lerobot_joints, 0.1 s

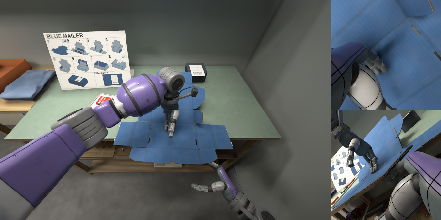R joints -15 11 7 106 121 -46 -38, 287 -115 3, 22 96 -17, 97 -21 10, 74, tips 15 2 125, 19 91 125, 4 92 125, -12 92 121. L joints 81 8 -65 75 61 -104 51, 433 -26 51, -73 8 -68, -67 9 73, 79, tips 15 3 124, 21 -90 126, 4 -93 125, -12 -96 122. Torso joints 439. Base. Head 0 50. Camera 159 0 518, 64 0 -77, 0 -100 0
{"right_j1.pos": -14.5, "right_j2.pos": 11.3, "right_j3.pos": 7.3, "right_j4.pos": 105.6, "right_j5.pos": 121.0, "right_j6.pos": -46.3, "right_j7.pos": -38.0, "right_grip.pos": 77, "right_thumb_x.pos": 15.1, "right_thumb_y.pos": 2.2, "right_thumb_z.pos": 124.7, "right_index_x.pos": 19.4, "right_index_y.pos": 90.9, "right_index_z.pos": 125.2, "right_middle_x.pos": 4.0, "right_middle_y.pos": 91.9, "right_middle_z.pos": 125.2, "right_ring_x.pos": -12.5, "right_ring_y.pos": 92.4, "right_ring_z.pos": 121.4, "left_j1.pos": 81.3, "left_j2.pos": 7.9, "left_j3.pos": -64.7, "left_j4.pos": 74.6, "left_j5.pos": 60.7, "left_j6.pos": -103.7, "left_j7.pos": 51.4, "left_grip.pos": 83, "left_thumb_x.pos": 15.0, "left_thumb_y.pos": 2.7, "left_thumb_z.pos": 124.3, "left_index_x.pos": 20.5, "left_index_y.pos": -90.4, "left_index_z.pos": 126.4, "left_middle_x.pos": 4.2, "left_middle_y.pos": -92.8, "left_middle_z.pos": 125.5, "left_ring_x.pos": -12.4, "left_ring_y.pos": -96.2, "left_ring_z.pos": 121.6, "t1.pos": 439.1, "forward.pos": 0.0, "left.pos": 0.0, "turn_left.pos": 0.0, "pan.pos": 0.0, "tilt.pos": 50.0}

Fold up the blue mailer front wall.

{"right_j1.pos": -17.4, "right_j2.pos": 16.9, "right_j3.pos": 5.3, "right_j4.pos": 115.9, "right_j5.pos": 112.5, "right_j6.pos": -35.7, "right_j7.pos": -28.7, "right_grip.pos": 78, "right_thumb_x.pos": 15.2, "right_thumb_y.pos": 1.4, "right_thumb_z.pos": 124.9, "right_index_x.pos": 21.2, "right_index_y.pos": 91.8, "right_index_z.pos": 125.1, "right_middle_x.pos": 3.9, "right_middle_y.pos": 92.3, "right_middle_z.pos": 125.3, "right_ring_x.pos": -12.5, "right_ring_y.pos": 92.6, "right_ring_z.pos": 121.4, "left_j1.pos": 80.9, "left_j2.pos": 7.7, "left_j3.pos": -65.1, "left_j4.pos": 73.6, "left_j5.pos": 60.8, "left_j6.pos": -103.5, "left_j7.pos": 50.9, "left_grip.pos": 91, "left_thumb_x.pos": 15.0, "left_thumb_y.pos": 2.2, "left_thumb_z.pos": 123.8, "left_index_x.pos": 21.7, "left_index_y.pos": -99.6, "left_index_z.pos": 124.9, "left_middle_x.pos": 4.2, "left_middle_y.pos": -99.8, "left_middle_z.pos": 125.5, "left_ring_x.pos": -12.5, "left_ring_y.pos": -96.9, "left_ring_z.pos": 121.6, "t1.pos": 438.9, "forward.pos": 0.0, "left.pos": 0.2, "turn_left.pos": 0.0, "pan.pos": 0.0, "tilt.pos": 50.0}
